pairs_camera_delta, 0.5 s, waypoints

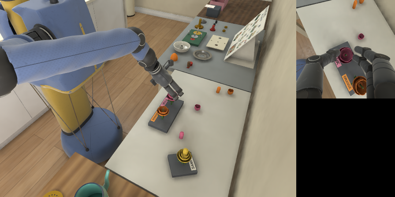R 119 -34 944, 48 49 73, 52 51 -68, 39, tips 0 -28 179, 15 35 178, -15 32 181. Base. Camera 749, 0 -71 -70

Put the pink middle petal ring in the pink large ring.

position x=+0 y=+0 z=+0 grip=+17 thumb thumb_x=+0 thumb_y=-12 thumb_z=-1 index index_x=+0 index_y=+9 index_z=+0 middle middle_x=+0 middle_y=+8 middle_z=-1 | base forward=+0 left=+0 turn_left=+0.0
